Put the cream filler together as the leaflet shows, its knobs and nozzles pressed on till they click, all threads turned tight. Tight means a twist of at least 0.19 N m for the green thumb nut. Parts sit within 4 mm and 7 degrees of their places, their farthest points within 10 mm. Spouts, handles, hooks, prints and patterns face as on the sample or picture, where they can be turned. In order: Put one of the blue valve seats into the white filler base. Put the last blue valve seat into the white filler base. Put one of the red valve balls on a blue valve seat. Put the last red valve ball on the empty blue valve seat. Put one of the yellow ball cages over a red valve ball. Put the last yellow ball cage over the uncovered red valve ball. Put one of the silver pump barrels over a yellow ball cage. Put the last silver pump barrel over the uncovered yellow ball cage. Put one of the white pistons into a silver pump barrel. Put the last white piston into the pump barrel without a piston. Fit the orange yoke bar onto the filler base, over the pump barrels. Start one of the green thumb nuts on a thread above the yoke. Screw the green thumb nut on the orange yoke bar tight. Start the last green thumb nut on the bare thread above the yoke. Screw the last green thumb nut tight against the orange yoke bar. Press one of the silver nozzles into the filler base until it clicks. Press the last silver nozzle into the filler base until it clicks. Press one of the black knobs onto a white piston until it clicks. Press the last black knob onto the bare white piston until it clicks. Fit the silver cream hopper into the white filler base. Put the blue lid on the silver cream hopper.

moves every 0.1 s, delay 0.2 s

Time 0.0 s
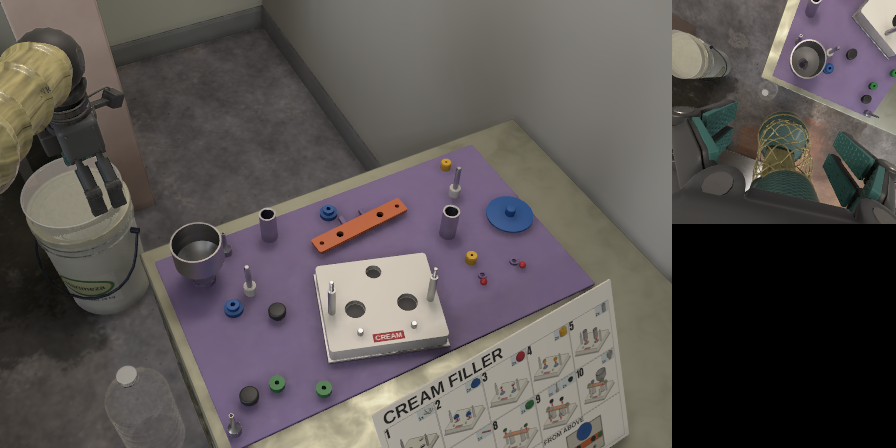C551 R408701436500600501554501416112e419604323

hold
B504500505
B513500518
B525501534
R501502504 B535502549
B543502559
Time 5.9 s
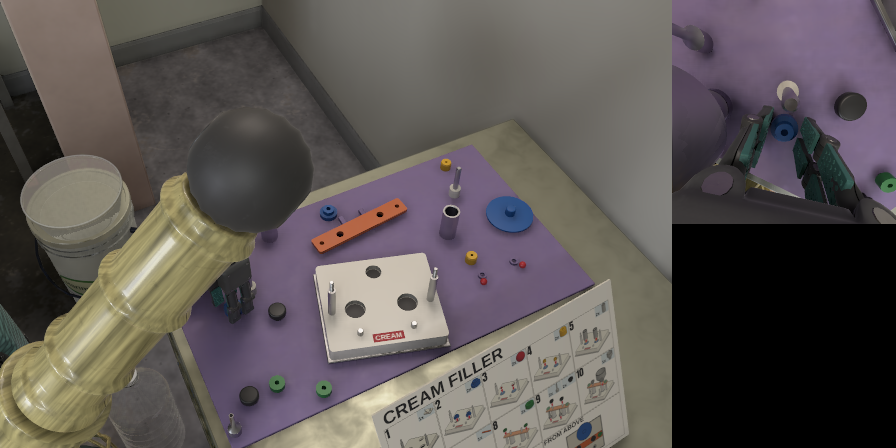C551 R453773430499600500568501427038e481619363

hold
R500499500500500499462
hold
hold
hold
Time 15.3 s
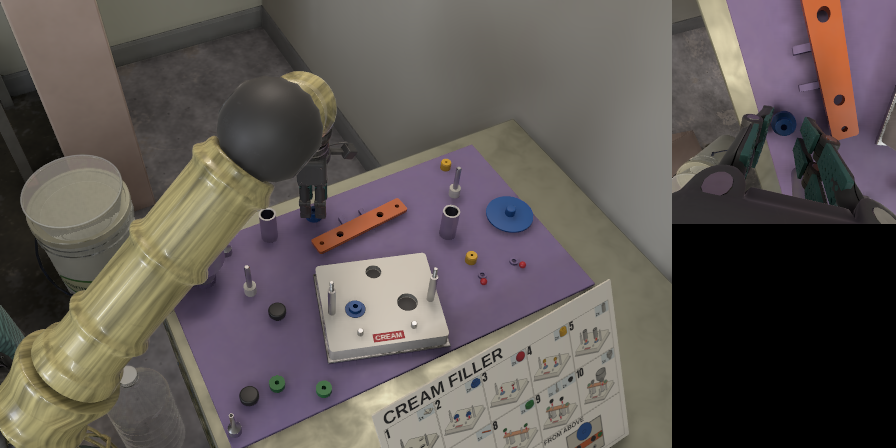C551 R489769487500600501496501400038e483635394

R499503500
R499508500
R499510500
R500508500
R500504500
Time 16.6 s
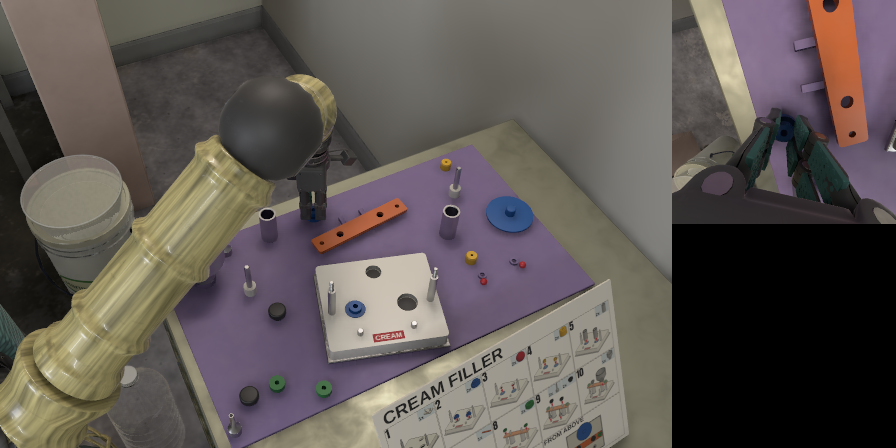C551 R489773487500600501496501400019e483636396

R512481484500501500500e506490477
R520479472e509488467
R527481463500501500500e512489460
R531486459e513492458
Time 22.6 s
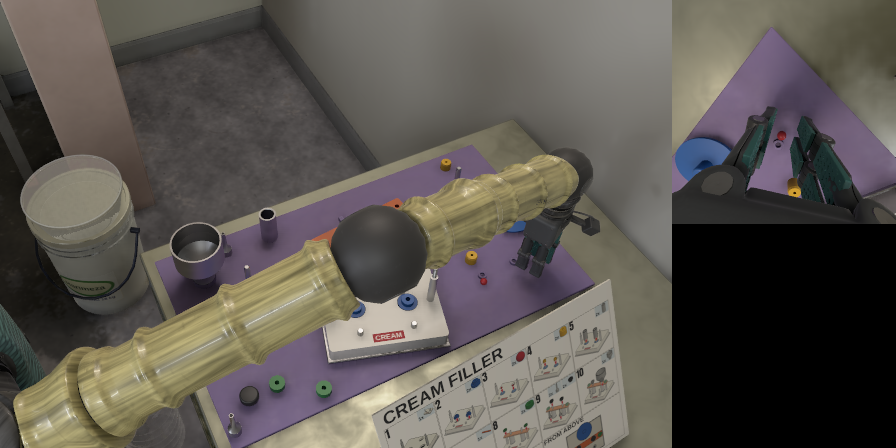C551 R596770452500600500439500421030e513668376

R499499499
hold
hold
hold
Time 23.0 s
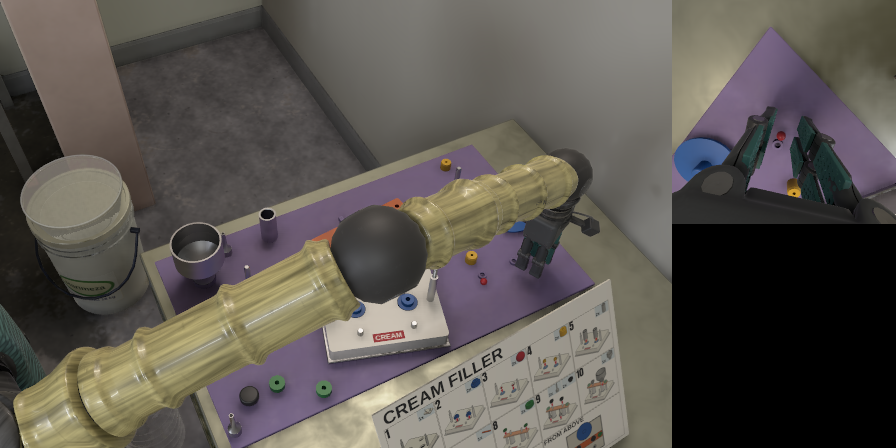C551 R596770451500600501439500421030e513668376

R499506500e503505497
R499511499
R500512499
R500508501
R499504501
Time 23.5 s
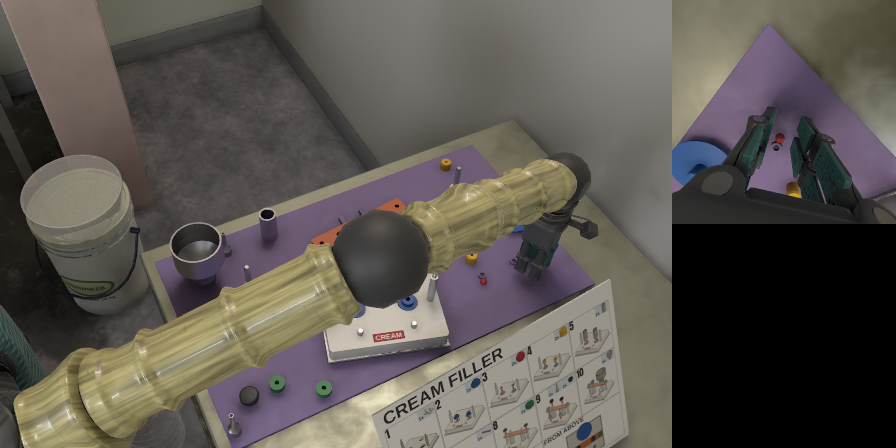C551 R595773451500600500439500421030e514669375

hold
hold
R500500500500500500480
hold
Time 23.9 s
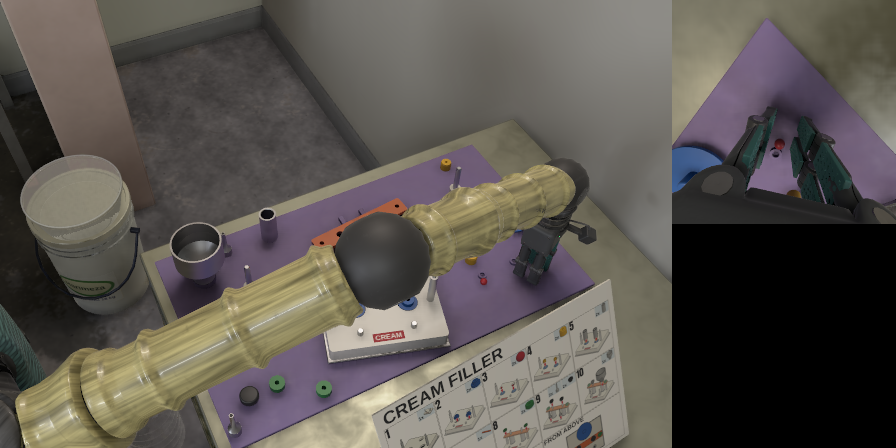C551 R596776451500600500439500421030e514671376

hold
hold
R499498500
R497492500500499500497
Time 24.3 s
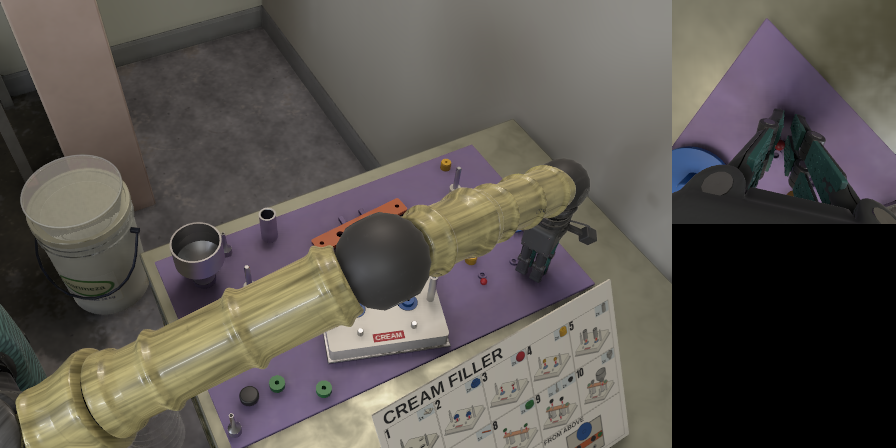C551 R596776451500600501439500421012e514671376

R493485498
R483476494
R471469490
R463466486
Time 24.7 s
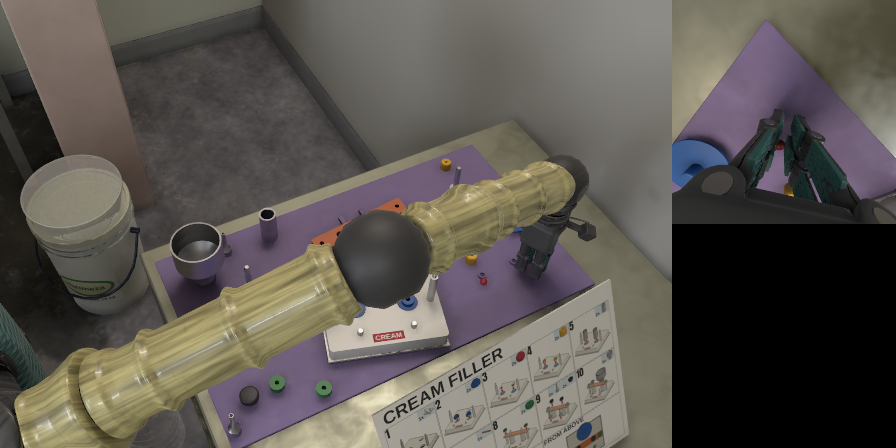C551 R594772450500600501440500420012e514668374

R459467485e484458469
R457468484e483461469
R456468484e480462471
R457467484e479463472
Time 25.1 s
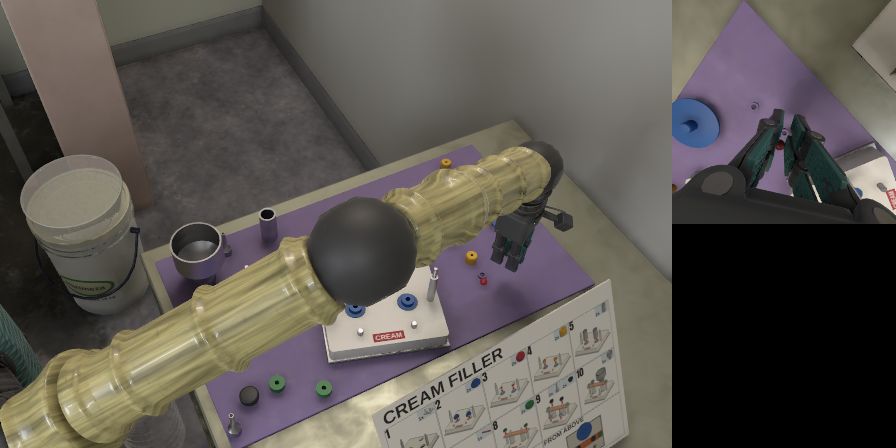C551 R578758445501600501440501420012e508650364

R456467484e478465473
R456470484499499501500e477468473
R455475484e477471474
R453483483e477474476
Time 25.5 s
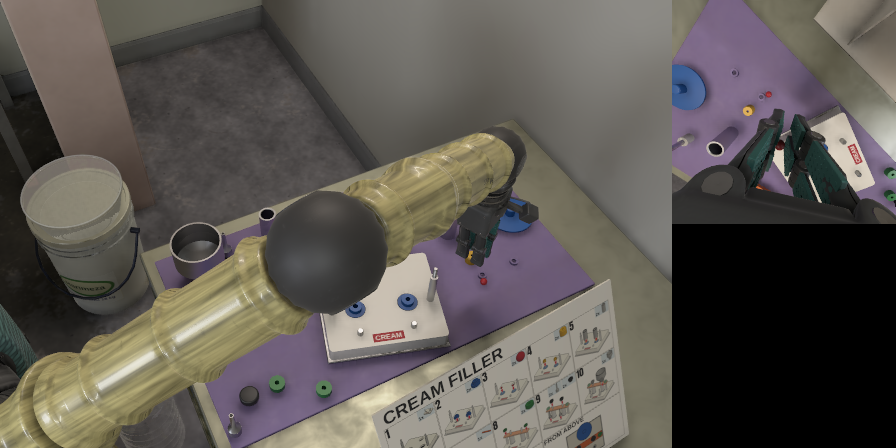C551 R559744438501600501440501420012e498634351

R451492482e478477478
R452504482e482482482
R454515483500499501500
R459527485
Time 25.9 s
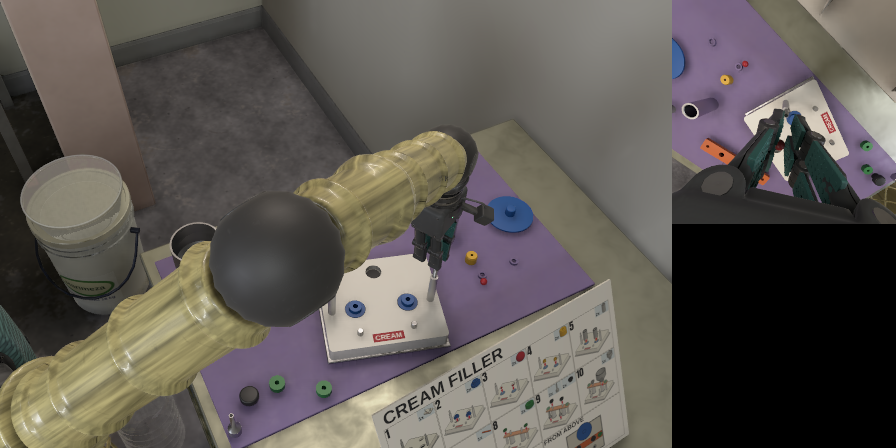C551 R539739431501600501441501419012e488622340

R463535486e495496504
R466538488e499499508
R470535489e500501511
R479527492e501502511
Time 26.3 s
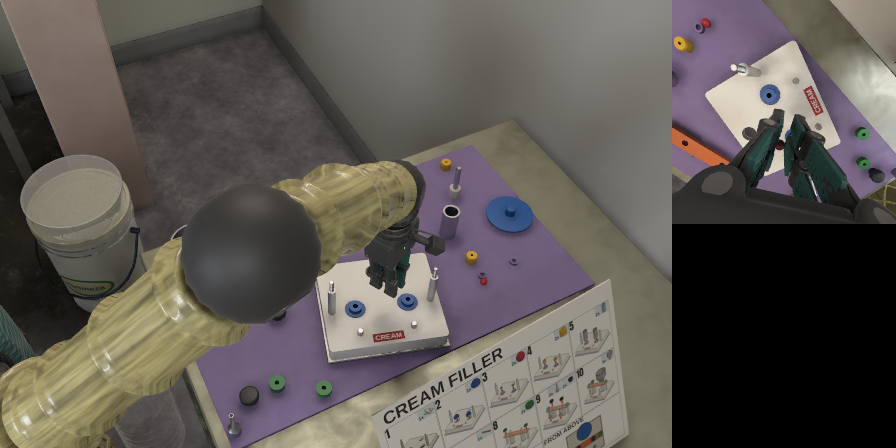C551 R521751424500600501442501419012e483617338

R488518496e502503508
R495510499e503502505
R499505500
R500501500
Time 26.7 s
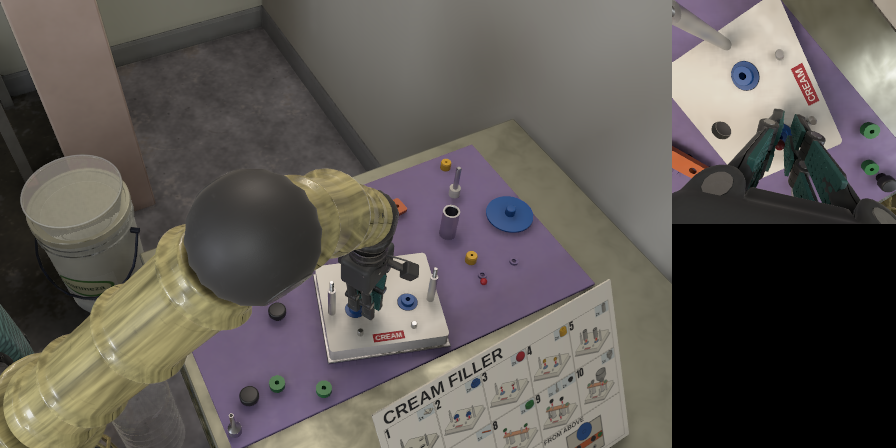C551 R514762422500600501442501419012e483618342

hold
hold
R500502501
R500504501
R500505501
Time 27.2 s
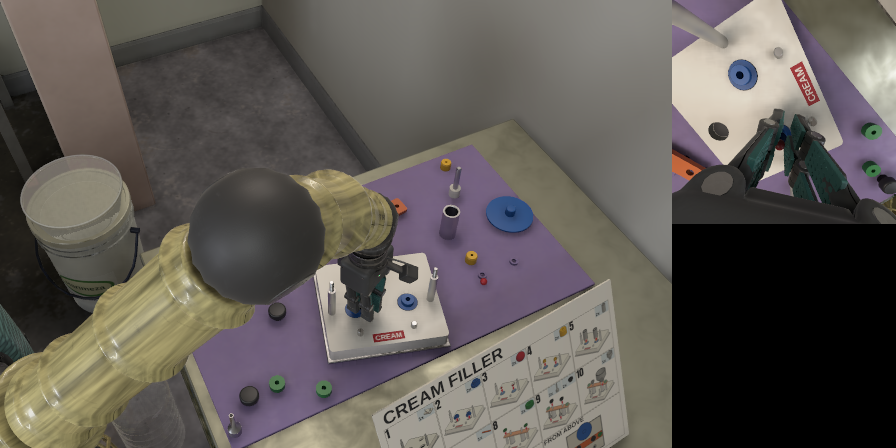C551 R513763422500600501442501419012e484618343

R499504500
R499502500
R499501500
hold
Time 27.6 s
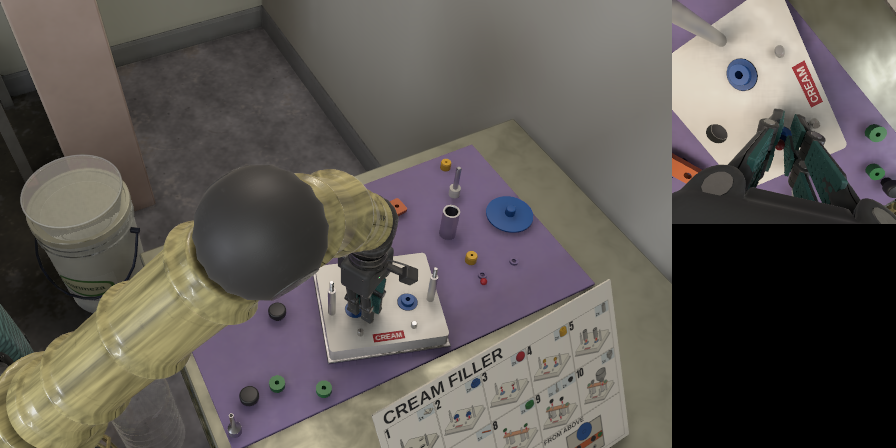C551 R514765422500600501442501419012e485619345

R500500500
hold
hold
R499500500500500500508
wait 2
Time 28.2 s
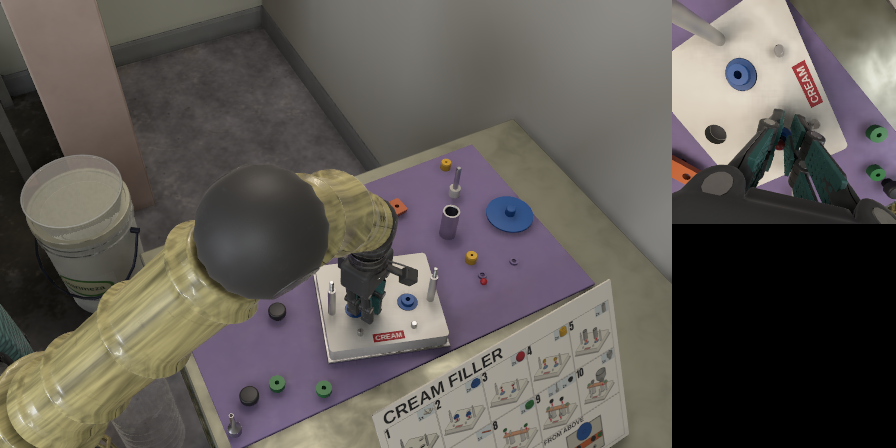C551 R514765422500600501442501419012e485619345

R500500500
R500498500
R502492501
R505484502500502500500
R512473504500506500500e494495490
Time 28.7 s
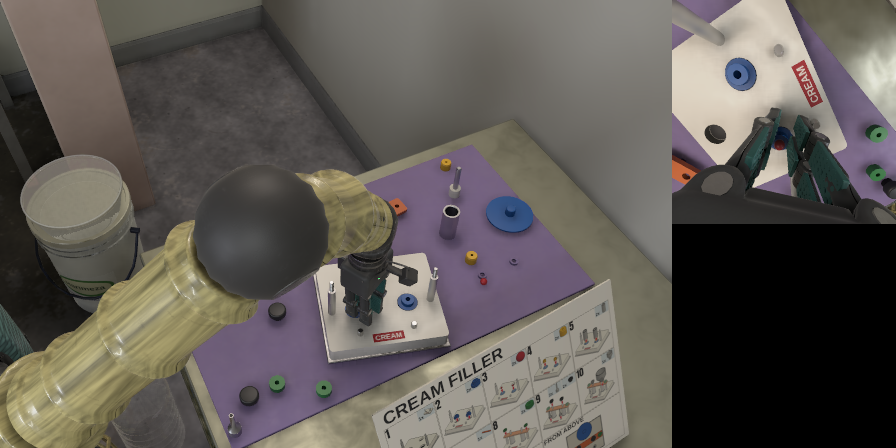C551 R514765422500600501442501419020e485619345

R521464507499510500500e493494489
R529460510500514500500e493495493
R533461511500516500508e494495499
R535466512500516500500e497497506
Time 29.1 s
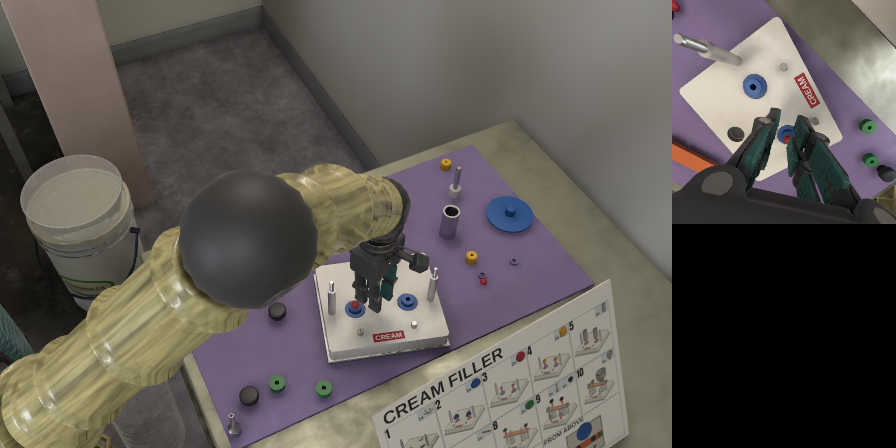C551 R519754423500600501435500424020e482617341

R536473512500517500500e500500512
R537485512500518499500e504504518
R539495513500518499500e508508523
R538503513500518500500e510512526
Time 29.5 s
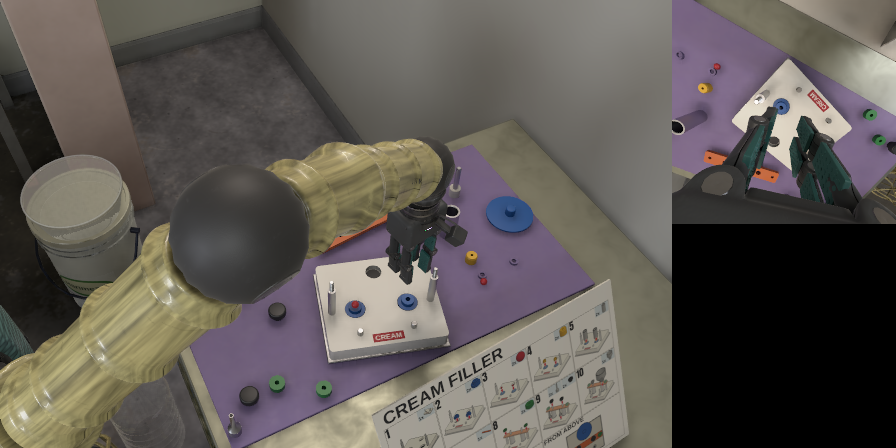C551 R534739428499600501419500442028e481616342

R537508512500518500500e512515526
R534520511500516499500e515519527
R531531510500515499500e518523528
R529541510500514499500e520527528
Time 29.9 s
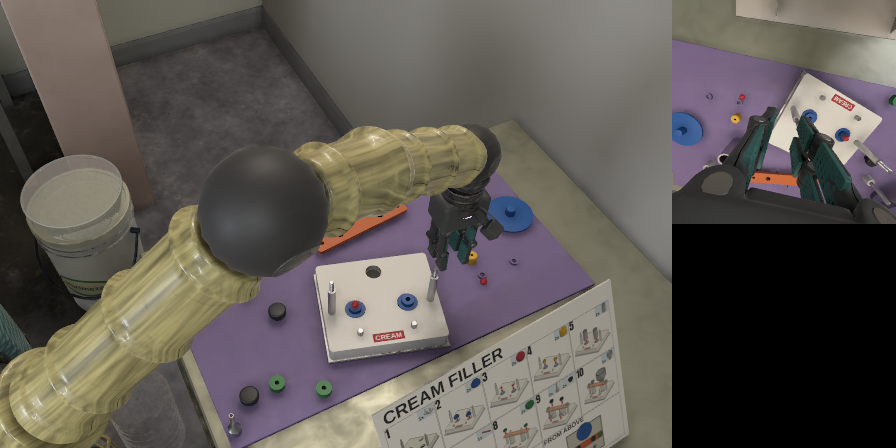C551 R551739433499600501406499467028e485621353

R528545509500513499500e520529528
R526545508500512499500e519530526
R522542507500510499500e517529523
R515532505501507499500
